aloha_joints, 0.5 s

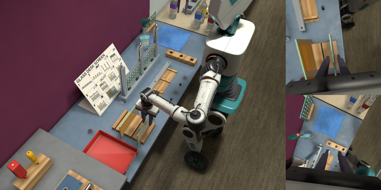R joints 119 53 -93 95 -70 108 -60, 440 -291 1118, 0 0 -100, -97 -25 0, 39. L joints 112 102 -125 116 80 -80 -73, 298 481 837, 0 0 -100, -100 0 0, 33. Torso joints 354. Base. Camera -96 1227 2108, 31 -56 -77, -87 -48 -1
[1.950, 1.776, -2.174, 2.031, 1.403, -1.399, -1.283, 0.26, 2.083, 0.928, -1.628, 1.663, -1.219, 1.890, -1.043, 0.30, 0.354, 0.000, 0.000, 0.000]

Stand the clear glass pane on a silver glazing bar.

[1.950, 1.776, -2.172, 2.031, 1.403, -1.401, -1.292, 0.00, 2.083, 0.928, -1.627, 1.663, -1.219, 1.890, -1.043, 0.30, 0.354, 0.000, 0.000, 0.000]
